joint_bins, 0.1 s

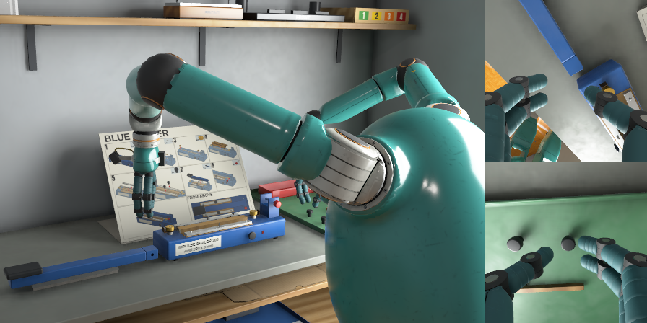R joints 111 80 -117 106 102 -60 59, 444 -339 56, 0 -1 -100, 95 -31 1, 27, tips 0 -22 145, 12 21 146, -12 23 146. L joints 121 58 -113 85 -61 70 -14, 534 216 149, 0 -1 -100, 58 -81 1, 39, tips 0 29 145, 12 -28 147, -12 -28 147. Torso joints 471. Base. Camera -426 1056 578, 61 -75 -24, -77 -64 2

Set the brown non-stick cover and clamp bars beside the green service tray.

129 129 129 128 129 126 128 57 128 128 128 128 128 128 128 128 128 128 128 128 128 128 128 128 80 128 128 128 128 128 128 128 128 128 128 128 128 128
